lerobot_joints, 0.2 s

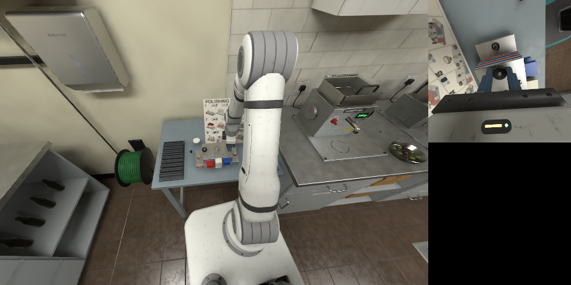R joints 10 27 126 0 27 -82, 471 -72 968, 0 0 -100, -95 30 0, 28. Torso joints 594. Base. Camera -1 132 1620, 62 -15 -77, -23 -97 0
{"j1.pos": 9.9, "j2.pos": 26.9, "j3.pos": 126.1, "j4.pos": -0.4, "j5.pos": 27.0, "j6.pos": -82.0, "grip.pos": 26, "t1.pos": 593.7, "forward.pos": 0.0, "left.pos": 0.0, "turn_left.pos": 0.0}

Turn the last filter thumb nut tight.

{"j1.pos": 10.1, "j2.pos": 27.1, "j3.pos": 125.8, "j4.pos": 0.1, "j5.pos": 27.7, "j6.pos": -52.1, "grip.pos": 0, "t1.pos": 593.7, "forward.pos": -0.2, "left.pos": 0.0, "turn_left.pos": 0.0}
